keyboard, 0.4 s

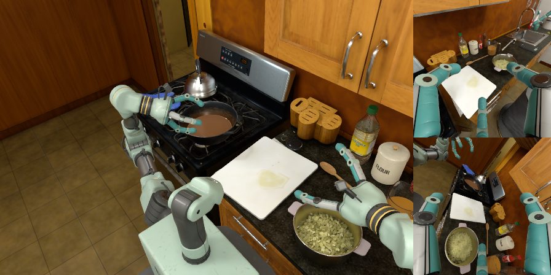R 235 596 507, -30 31 90, 93 -13 35, 142, tips 0 -82 147, 71 41 147, -71 41 147. L -94 637 839, 93 38 -5, 13 -43 -89, 91, tips 0 57 147, 45 -26 147, -45 -26 147. Camera 1061, -6 65 76, 100 9 0

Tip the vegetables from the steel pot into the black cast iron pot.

L> d64 f30 s11 k26 q13 j10 x16 thumb 0 -2 0 index -2 1 0 middle 2 1 0
